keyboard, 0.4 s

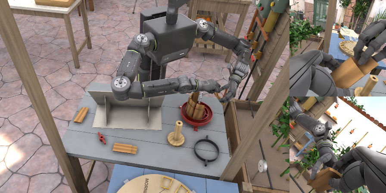R 384 764 851, 61 78 11, 77 -62 15, 11, tips 13 26 104, 20 48 105, 5 50 105, -8 33 56, -18 33 50. L 423 812 856, -78 60 -18, -19 4 98, 42, tips 13 -12 104, 20 -67 105, 6 -67 105, -9 -36 47, -19 -35 43. Base. Camera 1837, 2 69 72, 100 -3 0

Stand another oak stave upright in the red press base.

R> x10 thumb 0 1 0 index 0 -1 0 middle 0 -6 0 L> x15
